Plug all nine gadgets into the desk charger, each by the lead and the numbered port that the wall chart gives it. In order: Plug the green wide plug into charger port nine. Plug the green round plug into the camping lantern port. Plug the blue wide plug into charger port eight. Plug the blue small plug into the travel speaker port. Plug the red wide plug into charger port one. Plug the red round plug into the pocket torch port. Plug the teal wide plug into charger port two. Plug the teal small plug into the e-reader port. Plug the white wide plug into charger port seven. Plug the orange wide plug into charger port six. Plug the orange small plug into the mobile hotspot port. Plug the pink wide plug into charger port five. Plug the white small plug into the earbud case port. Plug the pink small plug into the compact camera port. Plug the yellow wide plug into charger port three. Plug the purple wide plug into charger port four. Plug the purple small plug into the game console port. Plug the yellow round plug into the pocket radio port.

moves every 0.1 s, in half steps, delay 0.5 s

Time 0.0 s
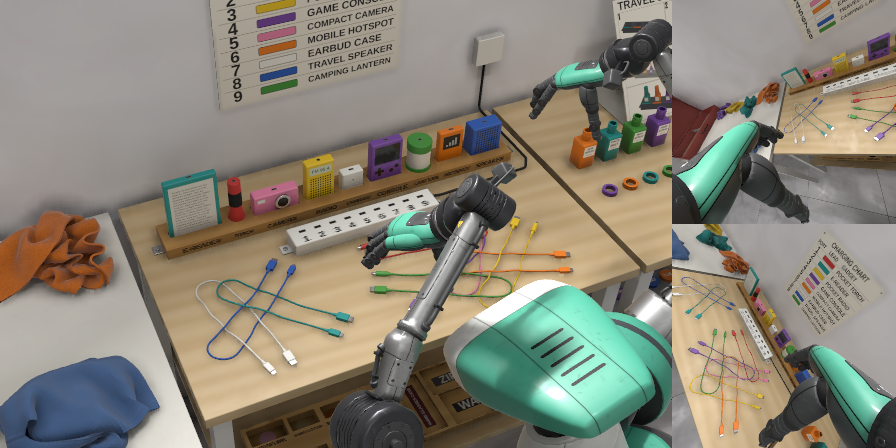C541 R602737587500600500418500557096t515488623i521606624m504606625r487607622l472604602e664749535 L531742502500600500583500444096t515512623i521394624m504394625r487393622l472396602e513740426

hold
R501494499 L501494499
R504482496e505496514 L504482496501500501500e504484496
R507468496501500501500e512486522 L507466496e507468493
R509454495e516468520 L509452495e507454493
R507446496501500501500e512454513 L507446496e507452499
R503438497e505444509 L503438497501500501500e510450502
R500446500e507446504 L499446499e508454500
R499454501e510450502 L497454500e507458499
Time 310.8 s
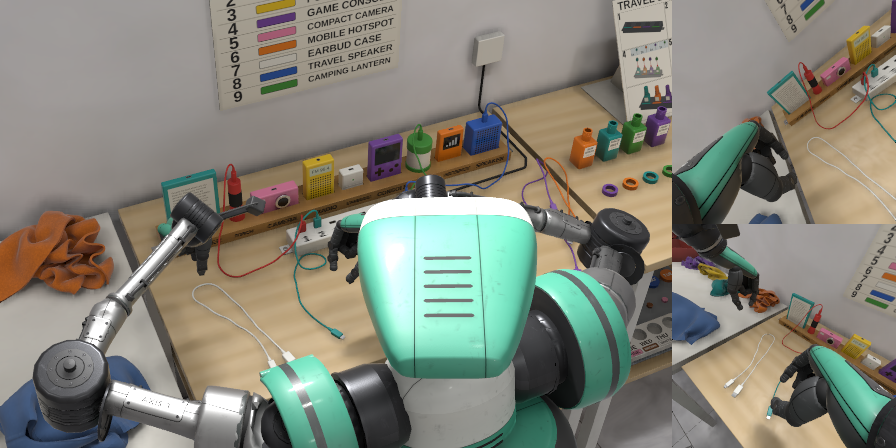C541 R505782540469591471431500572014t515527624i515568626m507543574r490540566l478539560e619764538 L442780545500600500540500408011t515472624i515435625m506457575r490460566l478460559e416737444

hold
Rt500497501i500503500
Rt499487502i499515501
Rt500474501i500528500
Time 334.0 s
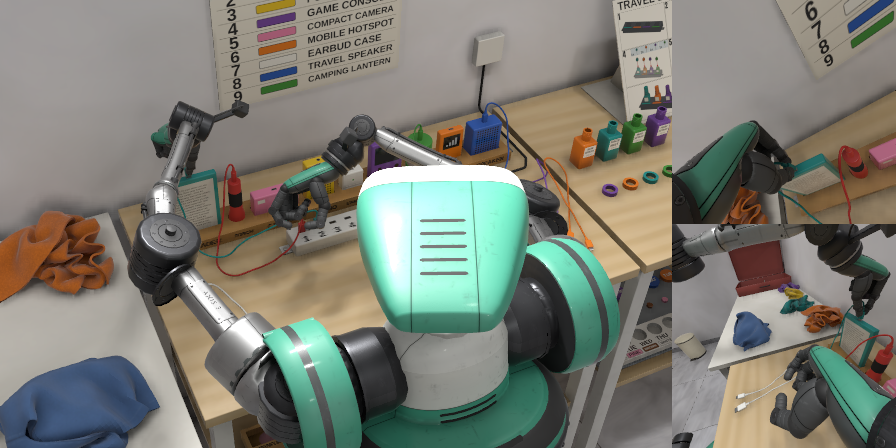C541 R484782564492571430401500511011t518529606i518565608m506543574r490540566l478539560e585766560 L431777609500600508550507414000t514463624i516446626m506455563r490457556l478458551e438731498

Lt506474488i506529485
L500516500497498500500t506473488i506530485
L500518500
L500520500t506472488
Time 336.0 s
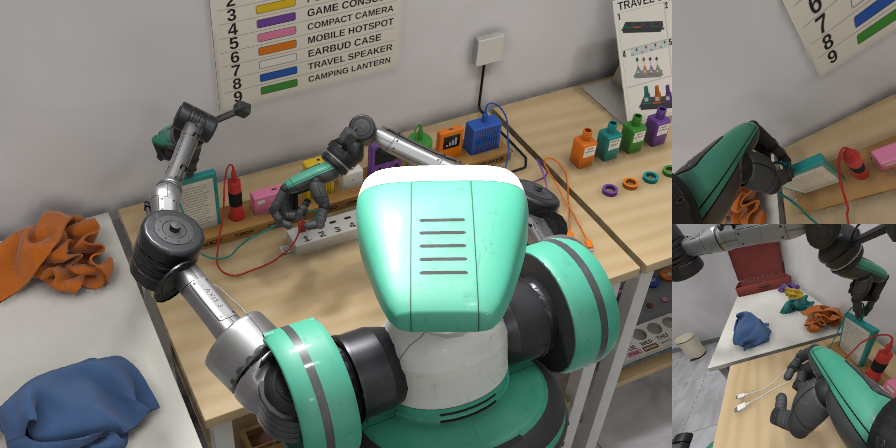C541 R484782564492571430401500511011t518529606i518565608m506543574r490540566l478539560e585766560 L431779609500600507554506416000t514464624i516444627m506455563r490457556l478458551e439730499

L500468500t500503500m500502507r500503504l501501505
L500480500r500501506
Lt500499500m500501504l501501504
Li500501500m500500502r500499503l500500502
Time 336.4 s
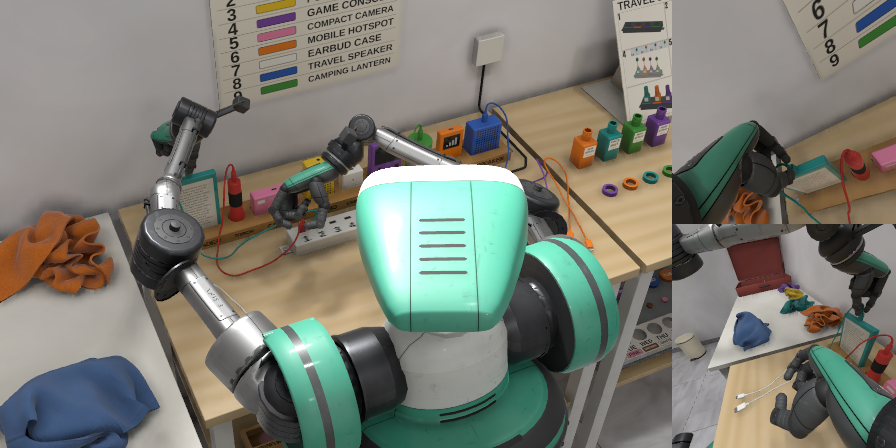C541 R484782564492571430401500511011t518529606i518565608m506543574r490540566l478539560e585766560 L431775609500600507554506416005t514467624i516440626m506455564r490457557l478459552e439729499

Lm500500502r500500502
L503498497l500500501
L508492488
L511482474
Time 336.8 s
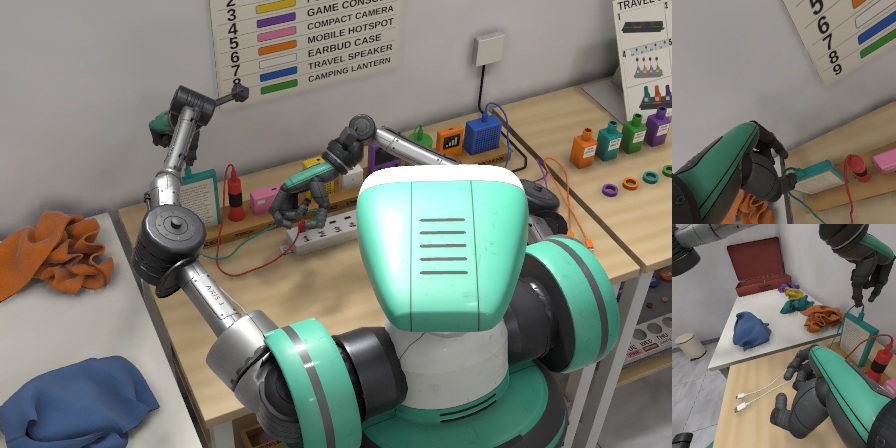C541 R484782564492571430401500511011t518529606i518565608m506543574r490540566l478539560e585766560 L431770609500600507554506416012t515472624i515434625m506457572r490460563l479461557e440728499

L517476451500502500500e468472454
L524478429499504499500e456468438
L527492406497506500500e446472419
L528510392494510500500e444486410
L525532383493512498500e444500405
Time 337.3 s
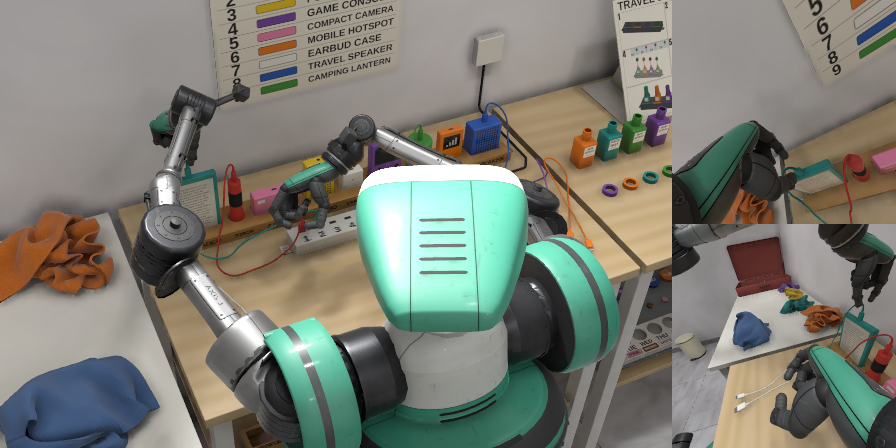C541 R484782564492571430401500511011t518529606i518565608m506543574r490540566l478539560e585766560 L431769608500600507554506416011t515472624i515435625m506457574r490460566l479461560e439727498

L521550382492514500500e448516406
L518550393493514498500e458518414
L516548406492512500500
L512532431494508500500
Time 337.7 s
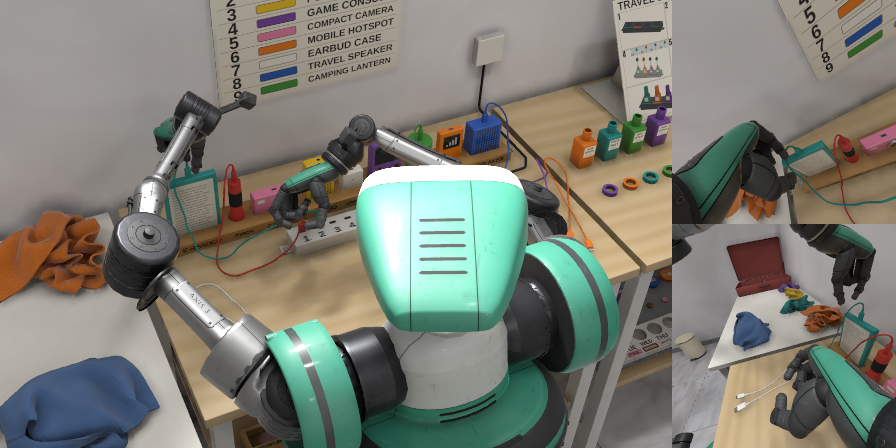C541 R484782564492571430401500511011t518529606i518565608m506543574r490540566l478539560e585766560 L435766595499600507552506415011t515472624i515435625m506457574r490460566l479461560e431721486

L509522454494506500500
L504512477
hold
hold
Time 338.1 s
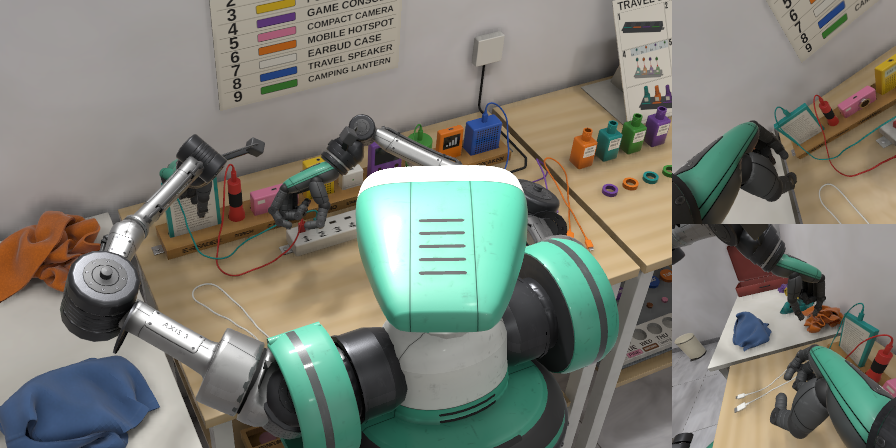C541 R484782564492571430401500511011t518529606i518565608m506543574r490540566l478539560e585766560 L440774572500600503544503410011t515472624i515435625m506457574r490460566l479461560e421723467

hold
hold
B499494500
B496485500
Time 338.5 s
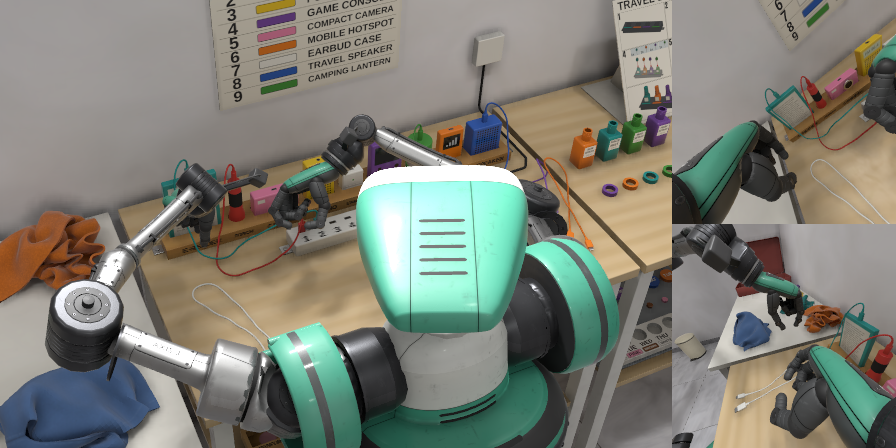C541 R484782564492571430401500511011t518529606i518565608m506543574r490540566l478539560e585766560 L441779561499600501540501408011t515472624i515435625m506457574r490460566l479461560e417726459

B492473500
B488464500
B486455500
B485449500
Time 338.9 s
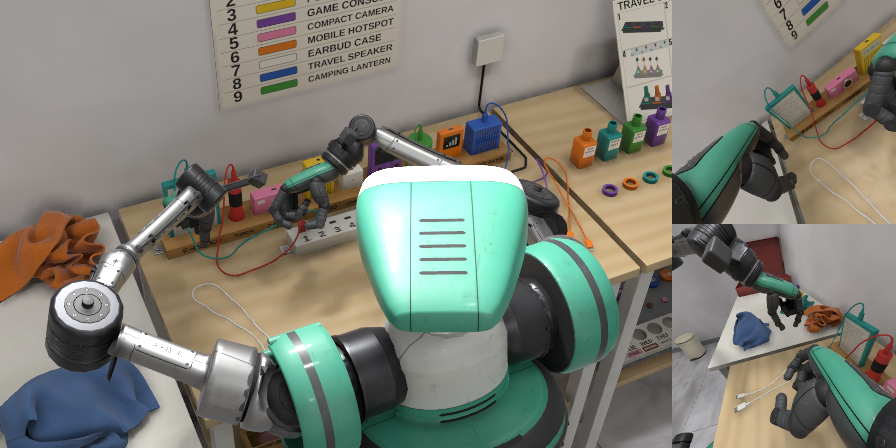C541 R484782564492571430401500511011t518529606i518565608m506543574r490540566l478539560e585766560 L441779561500600500540500408011t515472624i515435625m506457574r490460566l479461560e417726459

B484446501
B483446501
B484447500
B486451500
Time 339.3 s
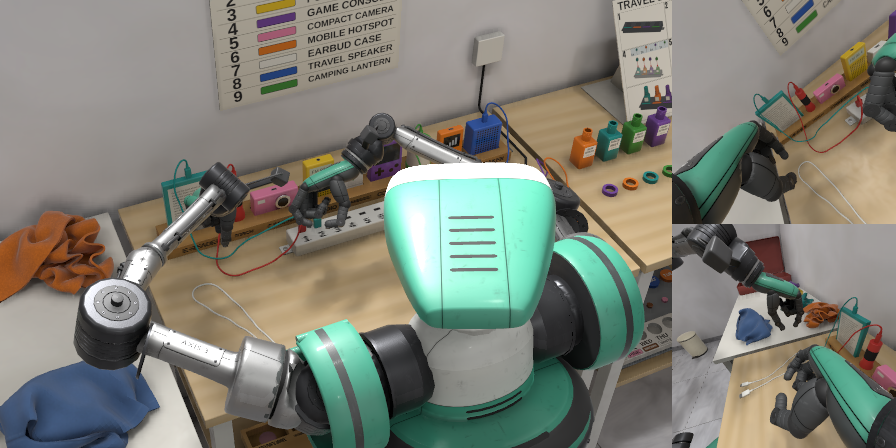C541 R496782566492571430401500511011t518529606i518565608m506543574r490540566l478539560e595766561 L453780563500600500540500408011t515472624i515435625m506457574r490460566l479461560e427726460

B488458500
B490468500
B493478500
hold
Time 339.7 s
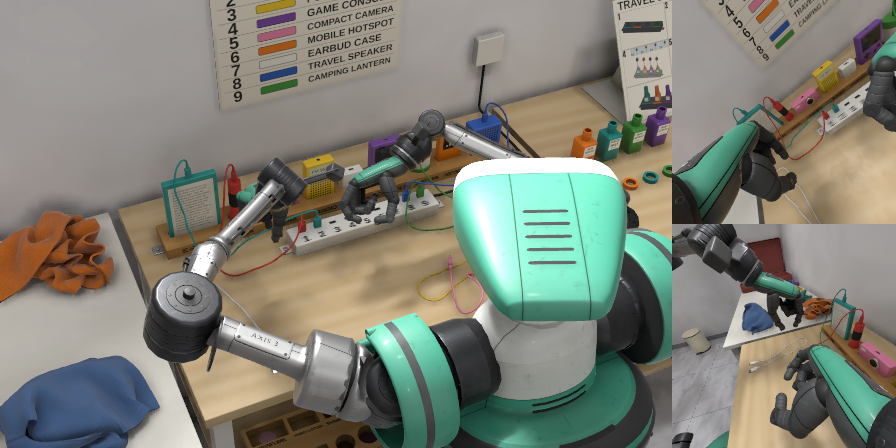C541 R519782569492571430401500511011t518529606i518565608m506543574r490540566l478539560e617766564 L476779565500600500540500408011t515472624i515435625m506457574r490460566l479461560e449726463

hold
hold
hold
hold
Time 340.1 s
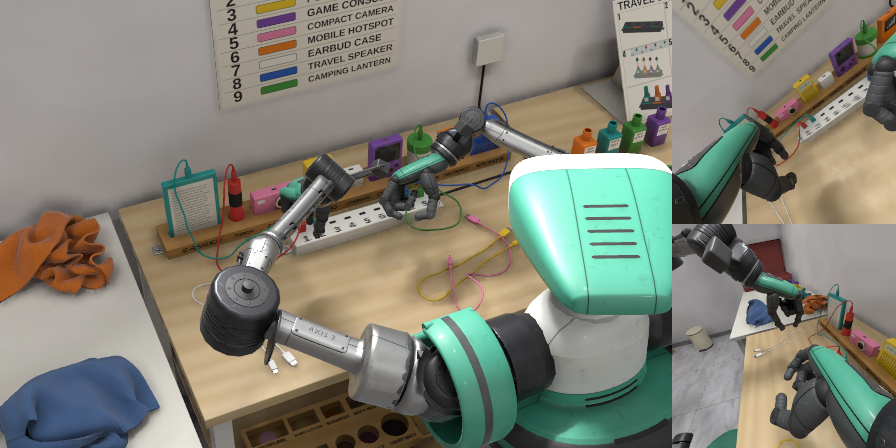C541 R536782571492571430401500511011t518529606i518565608m506543574r490540566l478539560e635766566 L493779567499600500540500408011t515472624i515435625m506457574r490460566l479461560e467726465

hold
hold
hold
hold
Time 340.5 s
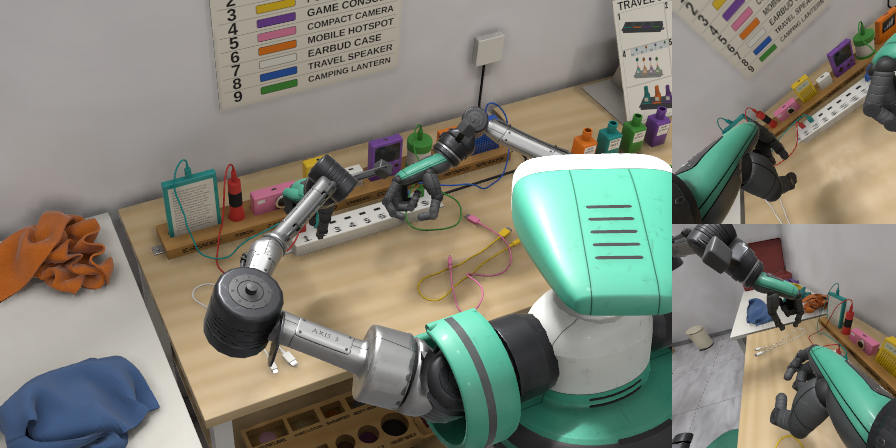C541 R536782570493571430401500511011t518529606i518565608m506543574r490540566l478539560e637766567 L493780567500600500540500409011t515472624i515435625m506457574r490460566l479461560e470726465

Rt500498504i499504505
Rt500488513i497515514
Rt501473517i497530516
Rt501468512i499532509
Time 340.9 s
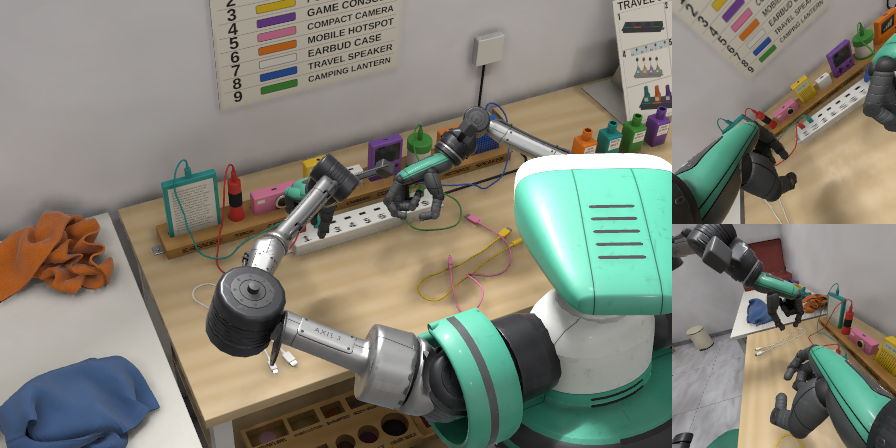C541 R536782571492571430401500511011t518529606i518565608m506543574r490540566l478539560e637766567 L494779567500600500540500408011t515472624i515435625m506457574r490460566l479461560e470726465

Rt498474504i501519502
Rt497486499i501510498
Rt497493499
hold
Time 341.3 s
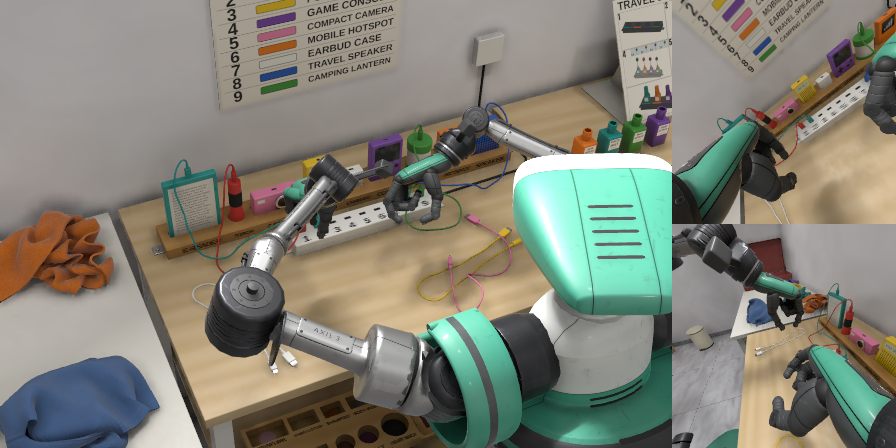C541 R536782571492571430401500511024t518521616i515576620m506543574r490540566l478539560e637766567 L494779567500600500540500408011t515472624i515435625m506457574r490460566l479461560e470726465

hold
R504498502500504500500t500505502i500498501 L499502493500494500500t500502500i499498500
R510494505500510500500t500513502i500493502 L496506487500484500500
R518492508499520501500t500517501i500489501 L495510477500472500500
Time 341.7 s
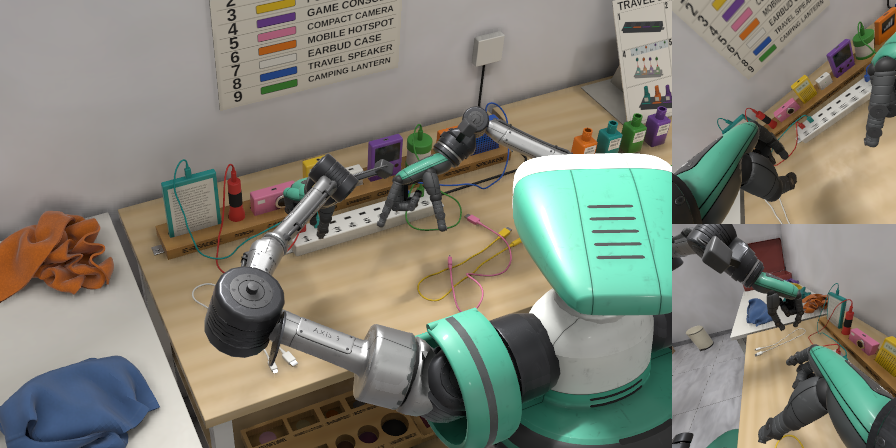C541 R536782571492571430401500511069t516490624i515604624m506543574r490540566l478539560e637766567 L494779567500600500540500408011t515472624i515435625m506457574r490460566l479461560e470726465

R525488509499528501500t500512500i500488501 L493514469500460500500
R534486513499536501500t500509500i500489500 L492520459500450500500
R536484515499540501500t500510500i500488500 L489524453500442500500e503494503
R539484516499542501500t500514500i500489500 L486528450500438500500
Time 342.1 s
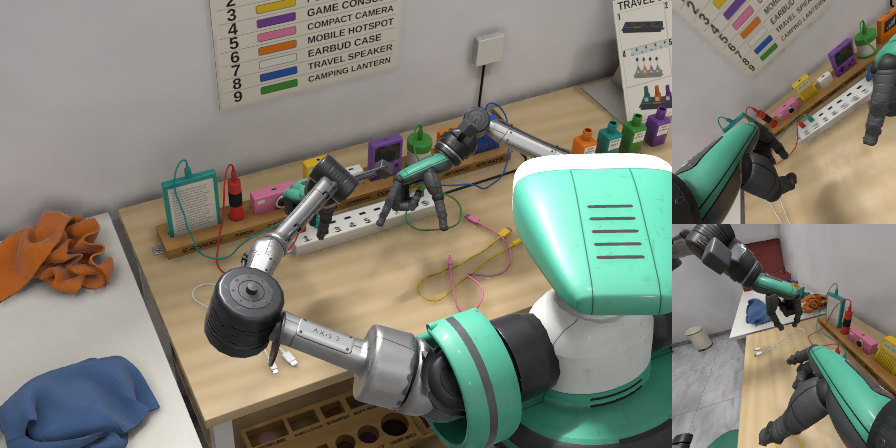C541 R537782571491571430401500513068t515491624i515604624m506543574r490540566l478539560e638766567 L493780567500600500543500410012t515473624i515434625m506457574r490460566l479461560e470726465

R539482516499542501500i500489500 L486526450499438501500
R539484516499544501500t500509500i500488500 L486528450497438500500
R538484517499544501500t500508500i500488500 L486526450497438500500
R536484515499542501500t500505500i500495500 L486528450497438500500e504500516
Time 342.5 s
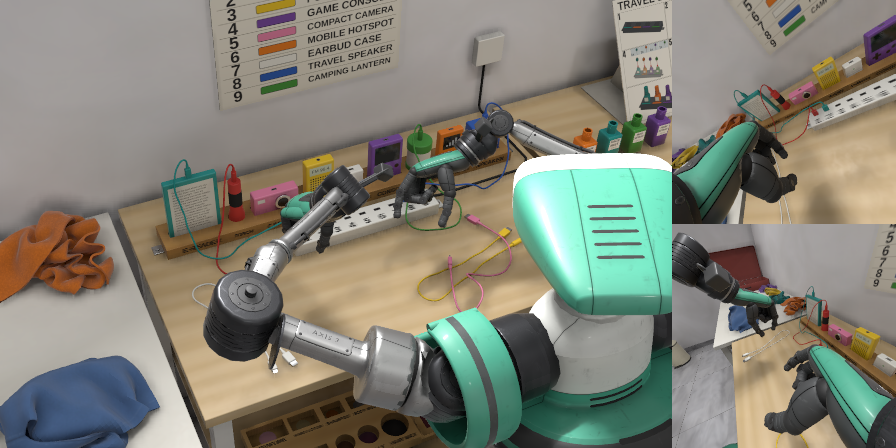C541 R542780573476570433406500533043t515508625i515589626m506543574r490540566l478539560e649766566 L491783560500600500567500426014t515474624i515433625m506457574r490460566l479461560e469727464

R536482515499542501500t500504499i500494499l500500499e560470477 L488526449499436501500e504498516
R538484514499544501500t500501500i500497500l501500500 L486528450499436501500e502502514
R538482514499544501500t500501500i500498500 L488532449499438499500
R536484513499544501500t501507498i501493498m500500499r500500499l500500499 L486542447499438499500
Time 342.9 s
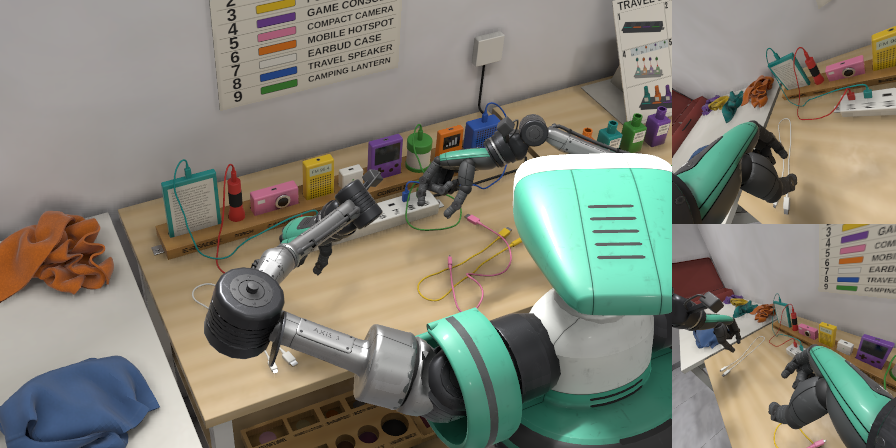C541 R549776577456569443420499560022t515521625i515573626m506543574r490540566l478539560e665764562 L488789550500600501592500462014t515474624i515433625m506457574r490460566l479461560e470727465

R535482514499542501500t500502500i500498500m500500501r500500501l500501500 L485548446500438500500
R531484512499538501500t500504499i500496499m500501500r500499500 L488552449499444501500
R526488511499532501500t500508498i501492498m500501498r500500498l500500498 L490548454497452500500e496516501
R519492509499524501500t499500500i500499500m499500500r500500499l500499500 L493538466497466500500
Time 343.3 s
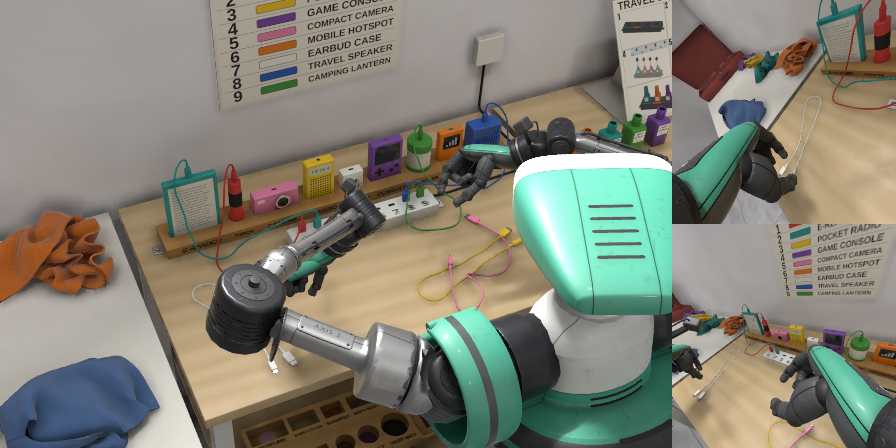C541 R556773581440568458442499581015t515526624i515567625m506543574r490540566l479539559e677759558 L486794539500600501600500505014t515474624i515433625m506457574r490460566l479461560e470727467

R513494505500516500500t499496501i499505501m500500501r500500501 L495526477500478500500
R507496502500508500500 L498512489500488500500
L499504496
hold
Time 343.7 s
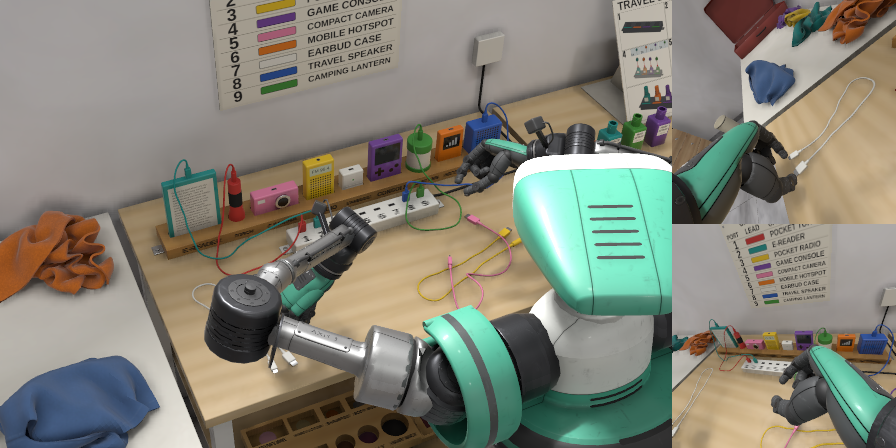C541 R562770584430567475466499594008t515530624i516563625m507544574r490540566l479540559e685756553 L483804529499600501590500544014t515474624i515433625m506457574r490460566l479461560e469732468

hold
L500506500
L497516500
L494526503500498500500
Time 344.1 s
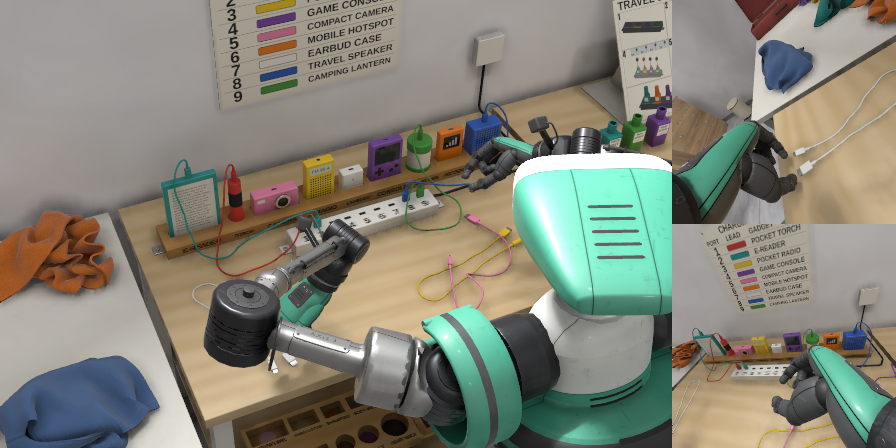C541 R564769585428567482476500597011t515529624i515565625m506544574r490540566l478539559e687755552 L482809525500600501582500557014t515474624i515433625m506457574r490460566l479461560e468734467

L493534504
L494540503500498500500
L496540501
L499532501
L500524500
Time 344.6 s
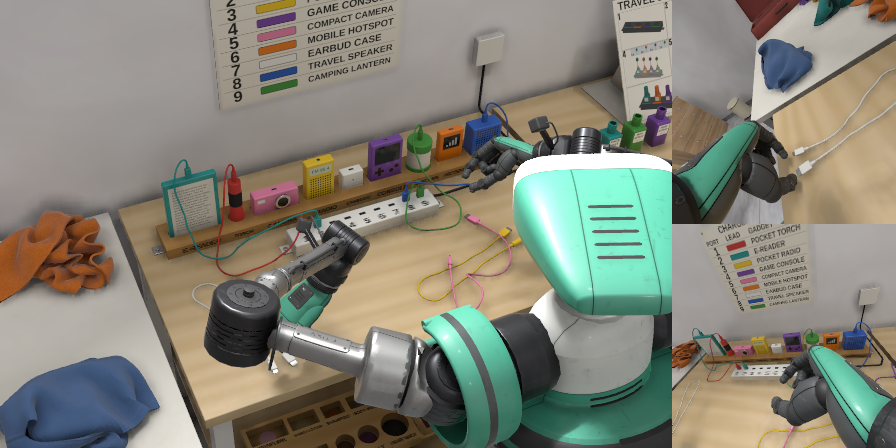C541 R564769585428567482476500597012t514528624i515565625m507544574r490540566l478539559e687755552 L482810525499600500582500557014t515474624i515433625m506457574r490460566l479461560e468735468

L500516500
L500510500
hold
hold
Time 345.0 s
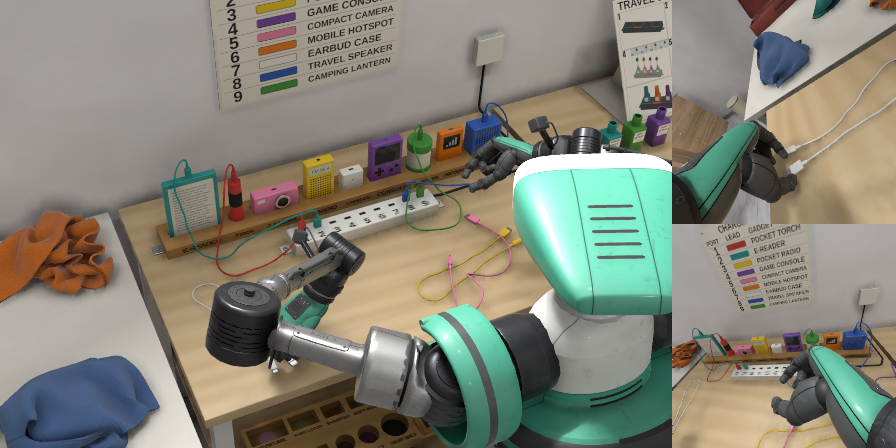C541 R564769585428567482476500597012t514528624i515565625m507544574r490540566l478539559e687755552 L481818526500600500581500558014t515474624i515433625m506457574r490460566l479461560e468737470

Li501500500
L499506499
Lt501498500i501502500
L499504499t500496500i500504500
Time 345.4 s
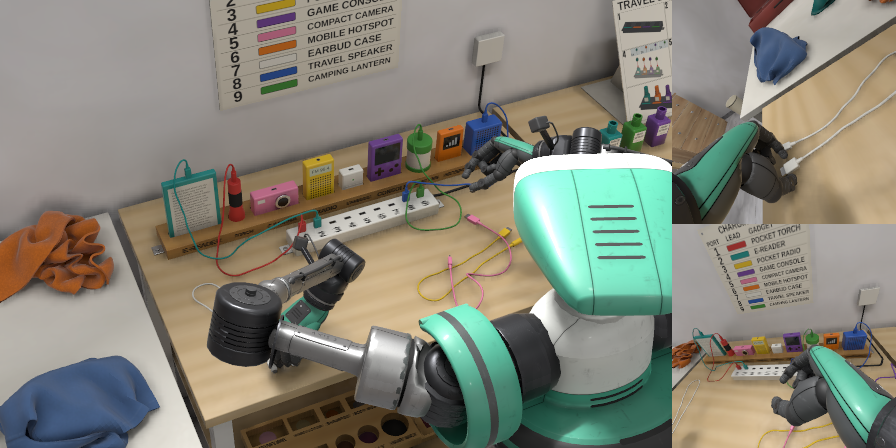C541 R564769585428567482476500597012t514528624i515565625m507544574r490540566l478539559e687755552 L481821526499600500581501558014t515473624i515433625m506457574r490460566l479461560e469739471

L500502500
L500502500t500496500i500504500
Lt500496500i500505500
L500502500501498499500
Lt500496500i501506500
Lt500496500i501507499
Lt500496500i501507499
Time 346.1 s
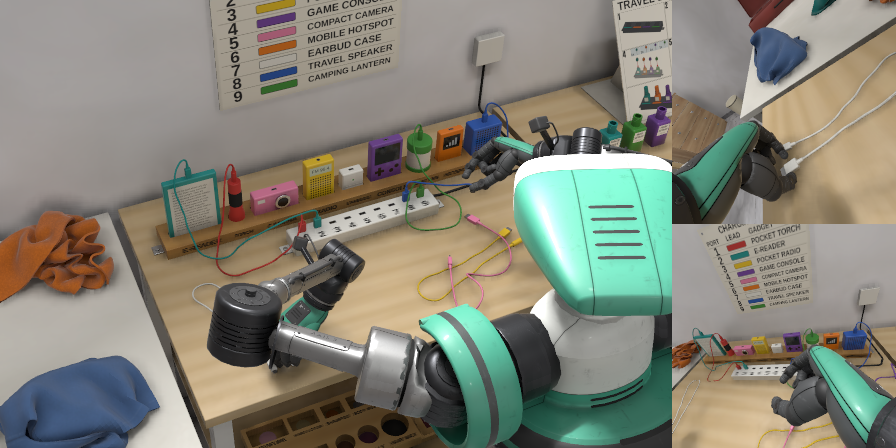C541 R564769585428567482476500597012t514528624i515565625m507544574r490540566l478539559e687755552 L480821526499600500581501558010t515471624i515434625m506457574r490460566l479461560e469739471

Lt500499500i500505499
Lt501495498i502509498m500500499r500500499l500500499
L503502500t501490496i502513496m500500497r500500497l501500497
L503500500t501489496i502513495
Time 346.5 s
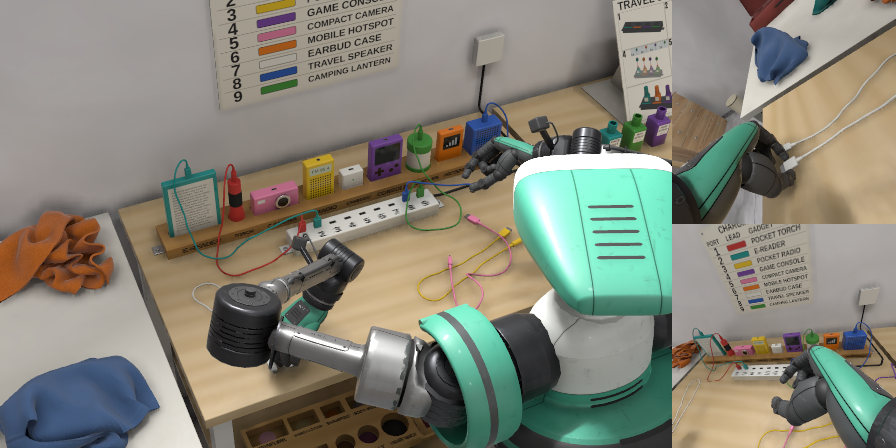C541 R564769585428567482476500597012t514528624i515565625m507544574r490540566l478539559e687755552 L480821526499600501581500559005t515467624i515437626m506457574r490460566l479461560e469739471

L501494501t501488497i502513496m500500497r500500497l501500497
L500480500t501488496m500500497r500500497l500500497e500486494
L500466500m500500497
R500498497500496500500 L504450502501504499500m500500497r500500497l500500498
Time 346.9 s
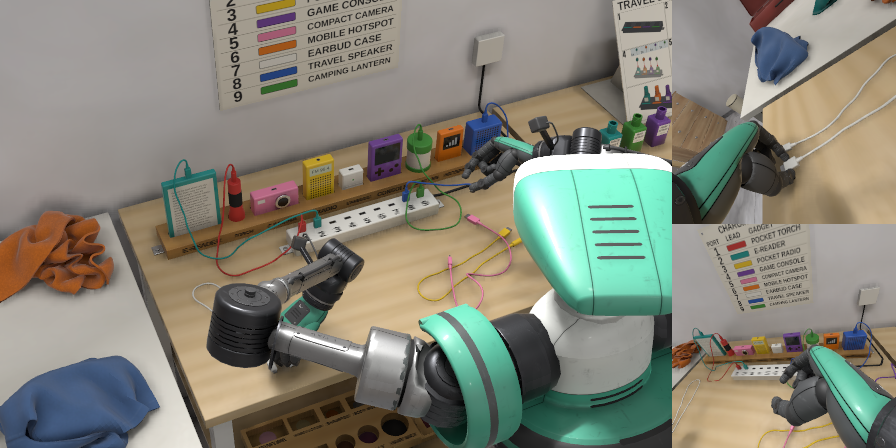C541 R564769585428567482476500597012t514528624i515565625m507544574r490540566l478539559e687755552 L480821526499600501581500559003t515466624i516439626m506457573r490460565l479461559e469739471

R500498497499490499500 L511442506503506494500m500500497l500499498
R502494496499480499500 L524440514509512486500m500500497r500499497l500499498
R502492496500472500500 L533448521515518478500
R502490493500464500500 L548460529520526468500m500500497l500499498
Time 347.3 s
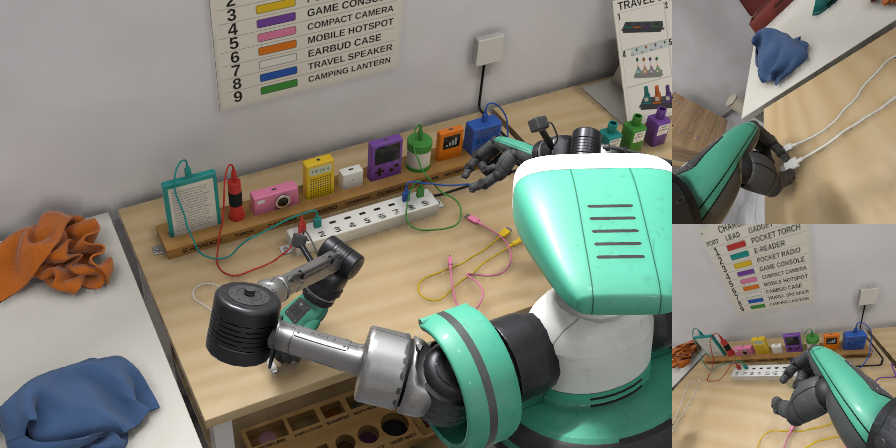C541 R564769585428567482476500597012t514528624i515565625m507544574r490540566l478539559e687755552 L480819526500600501581500559003t515466624i516440626m507457569r491460561l479461555e469738470

R502488490500458500500 L558470536524530464500m500499498r499499499
R502486490500454500500 L562478540526534460500
R502486493500454500500 L564480542527534459500e494504470
R500486492500454500500 L564480542528536457500t502488496m500499499r500499499l500499500e497506473
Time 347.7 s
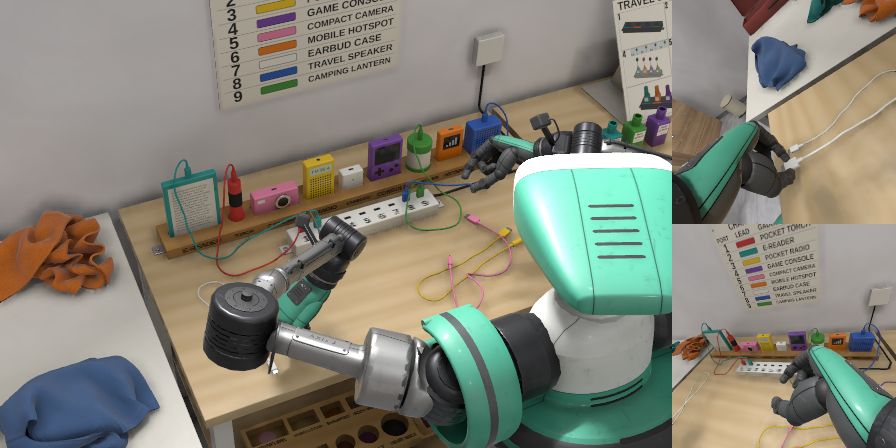C541 R564768584430567475467500594012t514528624i515565625m507544574r490540566l478539559e687754551 L484808528506600505584492554003t515466624i516440626m507456566r491459558l479460553e468735466

R500486489499454501500 L565480543528536457500e497510479
R500488489499456501500 L566482542528536457500e498514486
R499486490500456500500 L565482543528534457500
R499486490500456500500 L566482545528534457500
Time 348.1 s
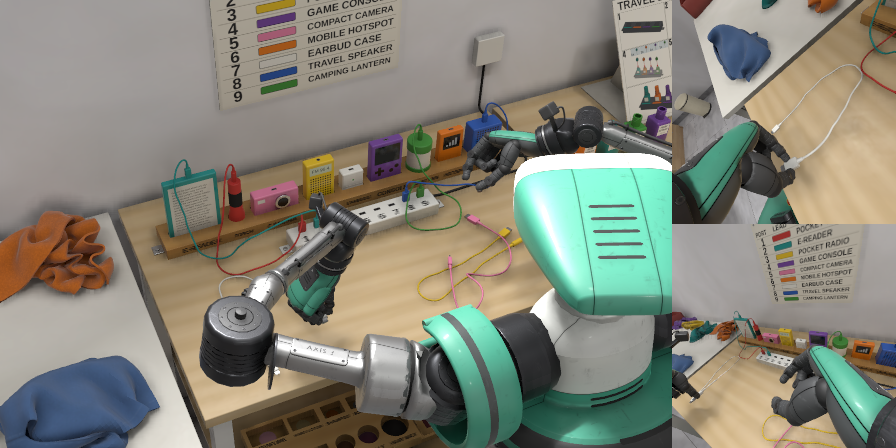C541 R565766582440567456441500581012t514528624i515565625m507544574r490540566l478539559e686755552 L497801536533593516587463531003t515466624i516440626m507456563r490459557l478459551e467735460

R499488490500456500500e450500525 L565484546528534457500
R499490490500458500500 L566484545528534457500
R496496490500462500500 L566484548528534457500
R492508488500470500500 L568488546528534457500
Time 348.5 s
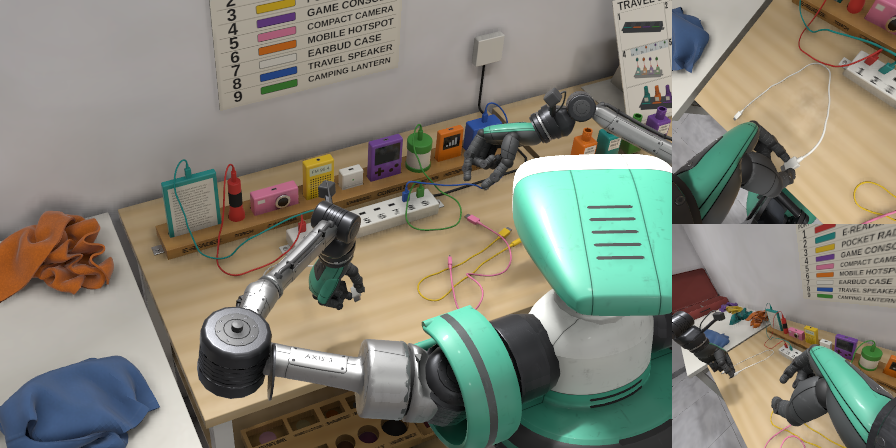C541 R566763580456567440419500559012t514528624i515565625m507544574r490540566l478539559e679758557 L511797544563575520576435501003t516466624i516440626m507455563r490458556l478458551e466736456

R486518488500478500500 L568486549528534457500
R482530489500488500500 L568486549528534457500
R478538491 L569486548527534459500
R480538494 L565488543525530463500
